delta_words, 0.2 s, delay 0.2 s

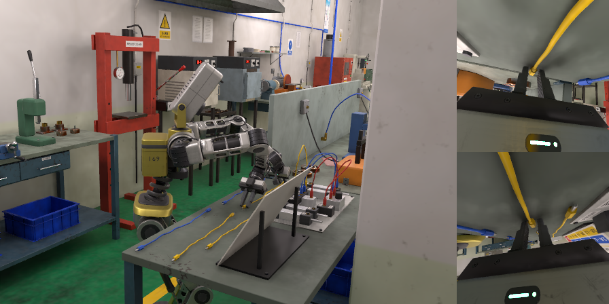R 97 656 1863, -35 70 -62, 87 0 -49, 20. L 308 656 2239, 33 71 62, -88 0 47, 20. Base. Camera 672, 1 22 98, 100 -4 0

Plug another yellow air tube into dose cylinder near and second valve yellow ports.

R right 0 close 20 L up 2 near 1 tipaway 0 close 20 B500500500
